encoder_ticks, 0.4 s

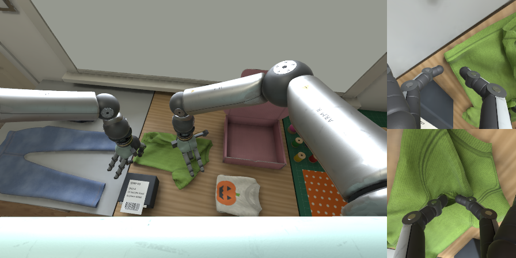R joints 80 0 -117 79 -64 -2 -34, 454 28 31, -5 -3 -100, -90 -43 6, 12, tips 0 -15 145, 23 103 129, 0 14 147, -23 103 129. L joints 83 46 -118 109 -62 -15 -74, 425 250 52, -2 3 -100, 70 -71 -3, 26, tips 0 23 145, 23 -103 129, 0 -21 147, -23 -101 131. Torso joints 796. Base. Head 0 57. Camera 125 2 748, 54 0 -84, 0 -100 0
2961,2045,717,2952,1323,2021,1656,12,0,-15,145,23,103,129,0,14,147,-23,103,129,2995,2567,708,3289,1341,1882,1202,26,0,23,145,23,-103,129,0,-21,147,-23,-101,131,796,0,0,2048,2047,2699

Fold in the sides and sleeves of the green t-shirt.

2951,2017,719,2936,1319,2017,1669,12,0,-16,145,23,102,129,0,14,147,-23,103,129,2995,2567,708,3289,1341,1882,1202,26,0,23,145,23,-102,129,0,-22,147,-23,-103,129,796,0,0,2048,2047,2699
